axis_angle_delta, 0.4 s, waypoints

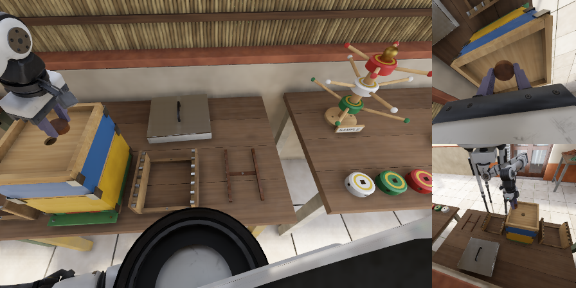R 641 275 354, 10 22 -97, -92 39 0, 40. Base. Head -15 54. Camera 240 -18 710, 56 -15 -81, -26 -97 0

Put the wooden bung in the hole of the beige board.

position: 1.9 6.5 -2.2; rotation: 0.90 -0.44 0.01 2.9; gripper: 0.1
base: 0.0 0.0 0.0
